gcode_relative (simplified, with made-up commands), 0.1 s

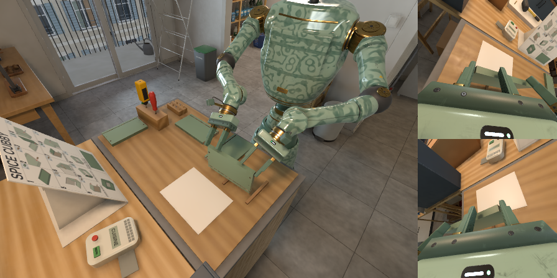R 714 -10 181, 80 15 -58, -8 -94 -34, 52. L 714 151 180, 77 -23 -60, -3 -95 32, 51. Base. Camera 1124 320 704, -56 -47 -68, -65 76 -1

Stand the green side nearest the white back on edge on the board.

T1 G91 G1 X0.0 Y0.0 Z0.0 A0.0 B0.0 C0.0 S50.4
T2 G91 G1 X0.0 Y0.0 Z0.0 A0.0 B0.0 C0.0 S49.9
